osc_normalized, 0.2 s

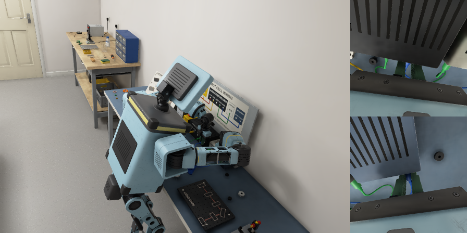R 489 -105 60, 0 0 -100, 2 -100 0, 13. L 488 117 60, 0 2 -100, 0 -100 -2, 13. Base. Camera -495 -1038 1156, 45 73 -52, 88 -47 12

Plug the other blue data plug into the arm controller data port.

[0.004, 0.000, 0.000, 0.000, 0.000, 0.000, 0.99, 0.000, 0.000, 0.000, 0.000, 0.000, 0.000, 0.99, 0.000, 0.000, 0.000]
